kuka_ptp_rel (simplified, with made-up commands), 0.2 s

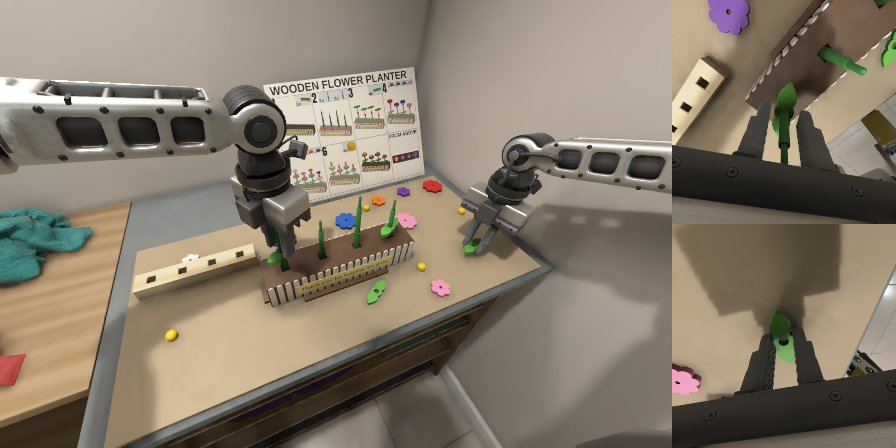R joints 91 68 -110 86 -80 72 -101, 432 -395 855, -6 13 -99, -89 -45 0, 20. L joints 101 14 -103 92 100 -79 24, 430 8 953, 0 0 -100, -78 -63 0, 29. Torso joints 409. Base. Head -13 44. Camera 120 -18 1286, 70 -16 -69, -22 -98 0

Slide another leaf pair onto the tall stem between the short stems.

R: PTP_REL {A1 5.42, A2 -1.08, A3 -1.95, A4 3.50, A5 0.97, A6 2.47, A7 3.20}
R: GRIP(0.0)
L: PTP_REL {A1 2.60, A2 1.25, A3 3.71, A4 0.01, A5 2.50, A6 -4.55, A7 -0.80}
